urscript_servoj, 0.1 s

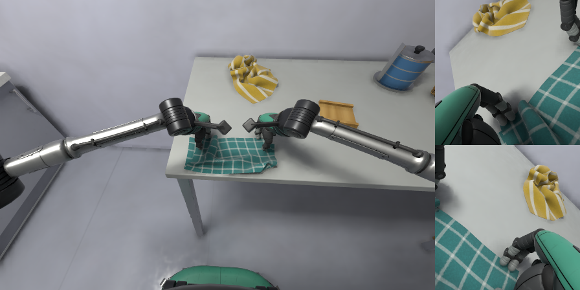R joints 60 47 -73 108 35 -63 56, 517 -115 16, -1 2 -100, 99 17 0, 31, tips 15 24 124, 23 70 126, 6 70 126, -10 40 66, -22 39 60. L joints 59 40 -74 107 31 -68 58, 511 75 16, 0 0 -100, -98 19 0, 32, tips 15 -23 125, 24 -70 126, 6 -71 125, -10 -40 66, -22 -39 60. Torso joints 264. Base. Head 3 46. Camera 124 4 490, 62 4 -79, 5 -100 -1
servoj([1.0454, 0.8182, -1.2826, 1.8825, 0.6050, -1.1048, 0.9851]) # right
rq_move(173) # right
set_thumb([0.015, 0.024, 0.124]) # right
set_index([0.023, 0.070, 0.126]) # right
set_middle([0.006, 0.070, 0.126]) # right
set_ring([-0.010, 0.040, 0.066]) # right
set_little([-0.022, 0.039, 0.060]) # right
servoj([1.0380, 0.7046, -1.2858, 1.8685, 0.5416, -1.1872, 1.0162]) # left
rq_move(169) # left
set_thumb([0.015, -0.023, 0.125]) # left
set_index([0.024, -0.070, 0.126]) # left
set_middle([0.006, -0.071, 0.125]) # left
set_ring([-0.010, -0.040, 0.066]) # left
set_little([-0.022, -0.039, 0.060]) # left
set_torso([0.264])
set_base([0.000, 0.000, 0.0000])
set_head([0.0531, 0.8020])

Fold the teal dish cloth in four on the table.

servoj([1.0433, 0.8160, -1.2841, 1.8769, 0.6047, -1.1011, 0.9839]) # right
rq_move(170) # right
set_thumb([0.015, 0.024, 0.125]) # right
set_middle([0.006, 0.071, 0.126]) # right
set_ring([-0.010, 0.040, 0.065]) # right
set_little([-0.021, 0.039, 0.059]) # right
servoj([1.0361, 0.7054, -1.2869, 1.8655, 0.5414, -1.1837, 1.0151]) # left
rq_move(168) # left
set_index([0.024, -0.071, 0.125]) # left
set_little([-0.021, -0.039, 0.060]) # left
set_head([0.0539, 0.8009])
